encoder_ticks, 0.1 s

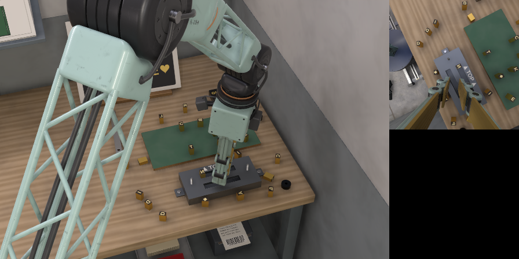R joints -7 37 101 7 47 -107, 771 115 64, -9 8 -99, 94 33 -6, 26. Torso joints 17. Base. Camera 30 -366 1077, 57 43 -70, 59 -81 -1
1972,2469,3193,2124,2586,830,26,17,0,0,2048

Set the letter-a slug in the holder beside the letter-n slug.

1982,2459,3214,2099,2557,1054,26,17,0,0,2048
